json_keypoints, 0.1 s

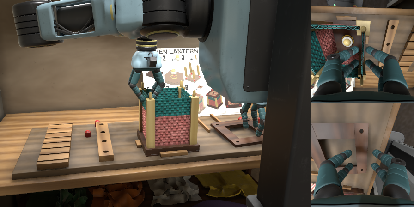R 350 -113 69, 2 0 -100, -98 -19 -2, 46, tips 19 -31 131, 19 31 131, -19 31 131, -19 -31 131. L 379 229 175, 0 1 -100, -8 100 1, 14, tips 18 15 131, 19 -15 131, -19 -16 131, -19 15 131. Base. Camera -502 333 414, 95 -14 -28, -15 -99 0
{"right": {"points": [347.1, -113.7, 188.9, 382.0, -107.3, 69.6, 317.6, -119.6, 68.2], "thumb": [18.6, -30.6, 130.9], "index": [18.6, 31.1, 131.0], "middle": [-18.6, 31.1, 131.0], "ring": [-18.6, -31.1, 131.0]}, "left": {"points": [378.7, 227.5, 295.3, 377.8, 246.0, 175.5, 380.6, 211.7, 175.2], "thumb": [18.2, 15.4, 130.7], "index": [18.6, -15.2, 130.8], "middle": [-18.6, -15.9, 131.2], "ring": [-18.6, 15.4, 131.2]}, "base": [0.0, 0.0, 0.000]}

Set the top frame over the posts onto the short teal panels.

{"right": {"points": [348.0, -111.5, 176.5, 382.9, -105.1, 57.3, 318.5, -117.3, 55.8], "thumb": [18.6, -31.2, 130.9], "index": [18.6, 31.4, 131.1], "middle": [-18.6, 31.5, 131.1], "ring": [-18.6, -31.5, 131.1]}, "left": {"points": [378.7, 227.5, 295.3, 377.8, 246.1, 175.5, 380.6, 211.5, 175.2], "thumb": [18.2, 16.1, 130.7], "index": [18.6, -15.3, 130.7], "middle": [-18.6, -16.0, 131.1], "ring": [-18.6, 15.2, 131.1]}}
